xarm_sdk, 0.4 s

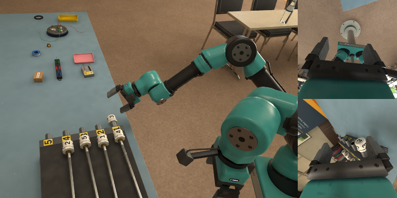R 831 -315 139, 77 29 -56, -59 2 -80, 94. L 500 175 409, 0 0 -100, 0 -100 0, 94. Camera 688 477 896, 0 -75 -67, -99 -10 11
right.set_servo_cartesian([830.6, -315.0, 139.0, -125.1, 10.7, -76.8])
right.set_gripper_position(850)
left.set_servo_cartesian([500.5, 175.3, 409.0, 179.9, 0.0, 0.0])
left.set_gripper_position(850)

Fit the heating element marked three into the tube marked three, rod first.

right.set_servo_cartesian([818.5, -292.3, 109.5, -116.3, 5.8, -62.3])
left.set_servo_cartesian([500.4, 175.3, 409.2, 180.0, -0.1, 0.0])
